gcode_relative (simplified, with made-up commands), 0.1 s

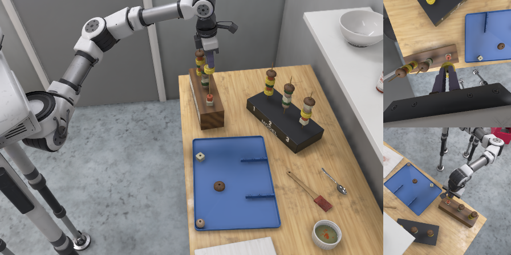R 827 -24 291, 7 -3 -100, -40 -92 0, 9. Base. Camera 277 -837 1044, 33 58 -74, 84 -54 -5

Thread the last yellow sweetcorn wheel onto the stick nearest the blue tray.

G91 G1 X0.0 Y0.0 Z-7.1 A0.2 B0.7 C0.0 S9.3
